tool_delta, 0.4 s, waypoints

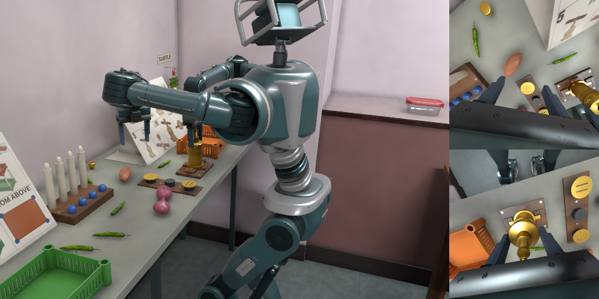R -94 524 1432, 0 100 1, -36 1 -93, 60. L -301 497 1356, 1 100 1, 89 -1 46, 76. Base. Camera 642, 1 36 93, 100 -3 0

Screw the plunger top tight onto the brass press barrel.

R500500502500500500490 L500500500 B500500500
